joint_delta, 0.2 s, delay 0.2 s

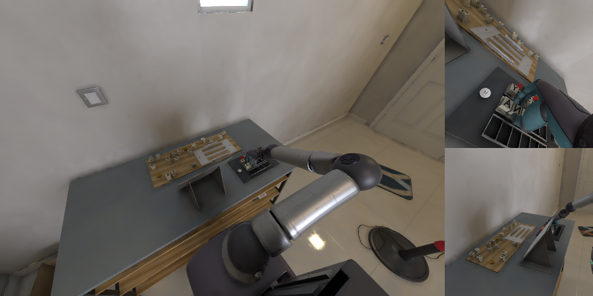R joints 95 64 56 101 -47 18 -26, 437 -349 792, 3 -1 -100, 100 0 3, 17, tips 14 29 124, 24 61 125, 6 62 126, -10 43 56, -22 42 51. Torso joints 629. Base. Head -31 44. Camera 11 109 1518, 61 -36 -70, -51 -86 0

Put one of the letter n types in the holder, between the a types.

R505492509502505508500502t500498500i500502500m500502500r500500500l500500500 B500500500
